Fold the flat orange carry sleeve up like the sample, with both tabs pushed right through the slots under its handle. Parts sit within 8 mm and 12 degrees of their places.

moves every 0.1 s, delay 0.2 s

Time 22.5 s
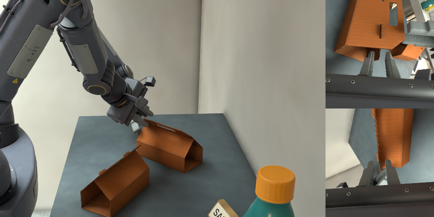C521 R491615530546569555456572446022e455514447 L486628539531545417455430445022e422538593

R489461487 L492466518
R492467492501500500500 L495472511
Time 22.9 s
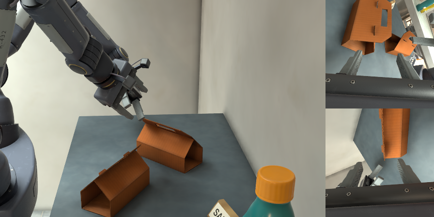C521 R485601523546570555457572446070e436505438 L482618549532546417455430445070e413529591

hold
hold
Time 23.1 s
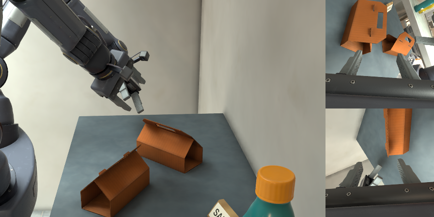C521 R484595522546569556456572446070e432503435 L481612551532546417455430445070e411527590

R498499499
hold
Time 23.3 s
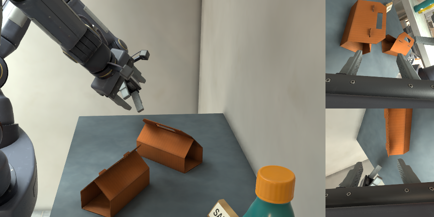C521 R484595522546569556456572446070e432504435 L481612551531546417455430445070e411527590

L499499499
hold
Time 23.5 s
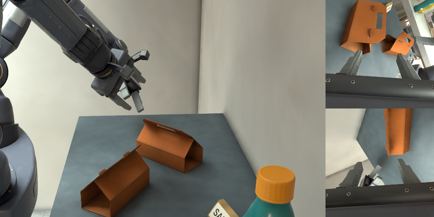C521 R484595522546569556456572446070e432503434 L481612551531545417455430445070e411527590

hold
hold
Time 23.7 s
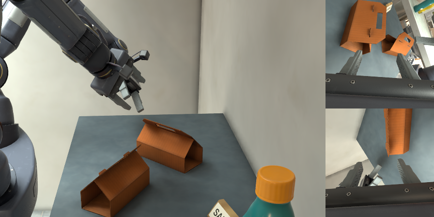C521 R484594522546569556456572446070e432503434 L481612551531545417455430445070e411527590

hold
hold
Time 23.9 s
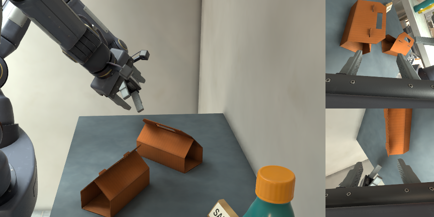C521 R484594522546569556456572446070e432503434 L481612551531545417455430445070e411527590

hold
hold
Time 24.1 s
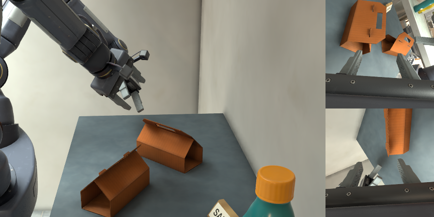C521 R484594522546569556456572446070e432503434 L481612551531545417455430445070e411527590

hold
hold
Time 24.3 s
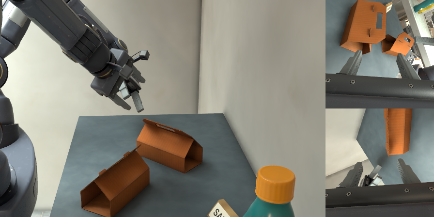C521 R484594522546569556456572446070e432503434 L481612551531545417455430445070e411527590

done
